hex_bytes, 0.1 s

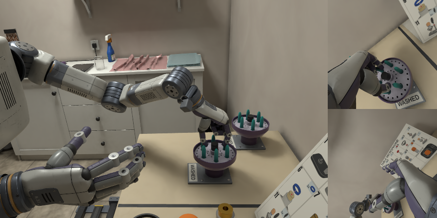R -107 220 361, 54 -15 83, 84 6 -54, 96, tips 15 -12 123, 21 106 124, 4 106 125, -13 107 122, -28 104 102. L 127 424 653, 0 100 1, -100 0 4, 26, tips 15 -19 124, 15 -75 125, 6 -43 73, -10 -40 65, -21 -39 59. Camera 543, -3 42 91, 100 7 0

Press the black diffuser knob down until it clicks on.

8008008008008008000008008008008008008008008008008008008008008008007FE81076280D8587E2BB5800800800800800800800800800800800800800800800
